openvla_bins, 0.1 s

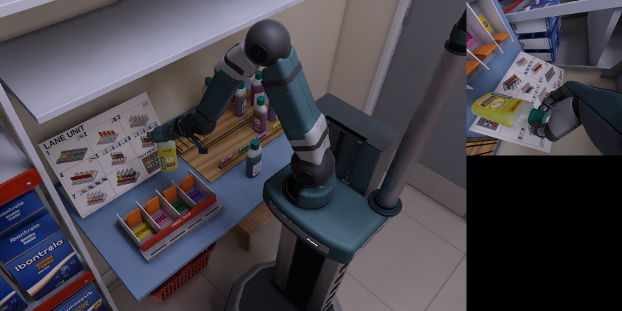R -232 -67 1303, -19 -3 98, -97 18 -18, 25, tips 16 25 124, 21 66 125, 4 66 125. Base. Camera 2022, 1 -69 -72

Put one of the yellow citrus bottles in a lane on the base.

120 140 114 129 121 121 28 128 128 128 128 128 128 128 128 128 128 128 128
